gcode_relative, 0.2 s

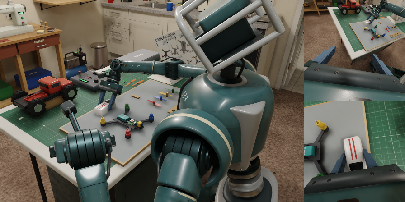R 628 -226 35, 4 57 -82, 100 -6 0, 52. L 303 282 268, 59 -56 -58, -69 -72 -1, 110. Base. Camera -73 654 674, 39 -78 -48, -89 -45 1

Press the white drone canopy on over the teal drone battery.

T1 G91 G1 X-2.9 Y1.1 Z14.2 A0.1 B0.0 C-0.5 S41.8
